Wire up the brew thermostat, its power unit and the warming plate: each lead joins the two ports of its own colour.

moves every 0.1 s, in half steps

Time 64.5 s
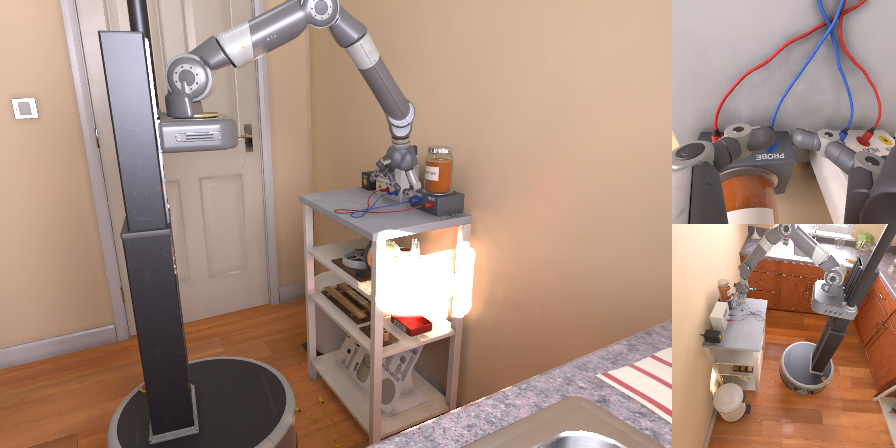C517 R554586631509596528445481581019t500478658i530624657m500520660r470625657e485445586

R405452509475506512500
R401460506477508512500
R399466506480508511500
R398476504482506511500
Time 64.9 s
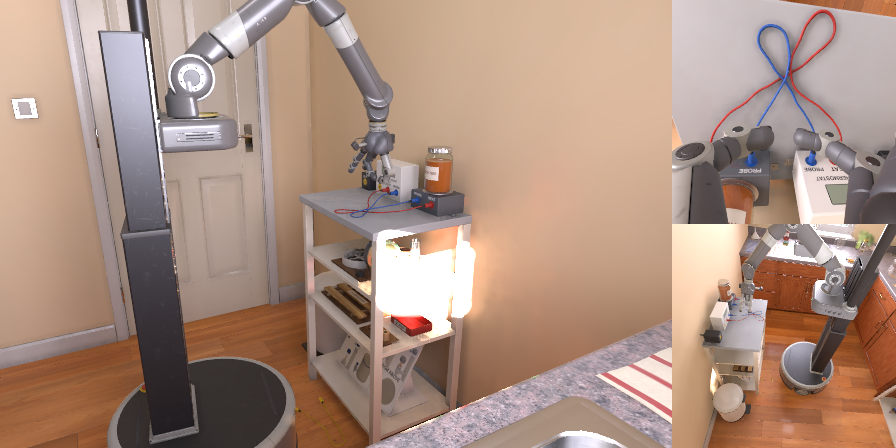C517 R531575632502599511451492587020t500477658i530624657m500521660r470625657e472430599

R395484505486504510500e443458543
R395490507491502506500e447462533
R393496507e451464522
R393500507
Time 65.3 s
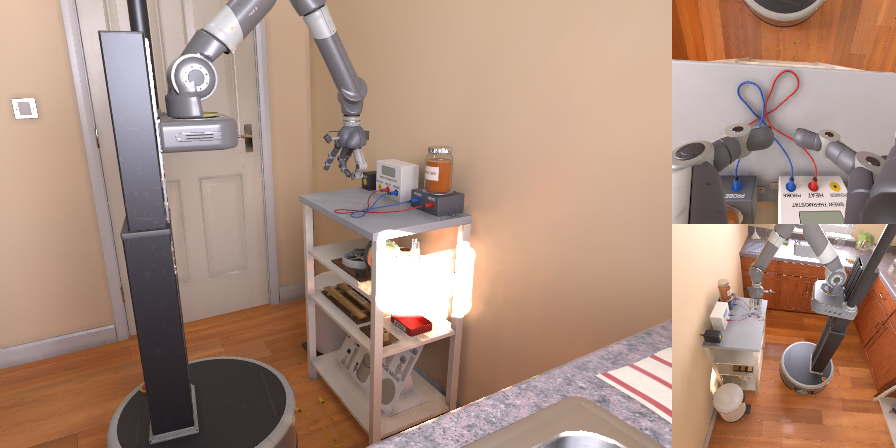C517 R508573633499600504453496588020t500477658i530624657m500521660r470625657e460421605

R395504505
R395508505
R395510505
R399522506
